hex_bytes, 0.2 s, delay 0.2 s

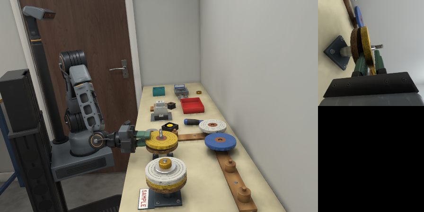R -76 433 814, 100 0 -8, 0 -100 0, 20. Base. Camera 535, -3 35 94, 100 8 0

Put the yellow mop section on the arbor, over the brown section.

80B81471E7FC8027E5CA2800800800
